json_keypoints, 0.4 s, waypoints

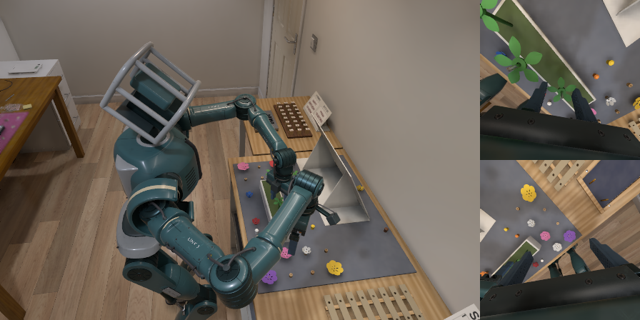R 432 -278 246, 0 0 -100, -50 -87 0, 110. L 452 -25 120, 0 0 -100, 60 -80 0, 48. Base. Camera 174 -807 1000, 12 76 -64, 99 -14 2
{"right": {"points": [432.2, -278.4, 366.1, 464.2, -221.9, 246.1, 399.0, -334.4, 246.1]}, "left": {"points": [452.2, -25.2, 240.3, 472.9, -52.6, 120.4, 431.9, 2.0, 120.3]}, "base": [0.0, 0.0, 0.000]}

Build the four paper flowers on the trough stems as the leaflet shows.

{"right": {"points": [432.1, -278.6, 365.8, 464.1, -222.1, 245.8, 398.9, -334.6, 245.8]}, "left": {"points": [452.1, -25.2, 239.7, 477.4, -58.7, 119.8, 427.4, 8.0, 119.6]}, "base": [-0.2, 0.0, 0.000]}
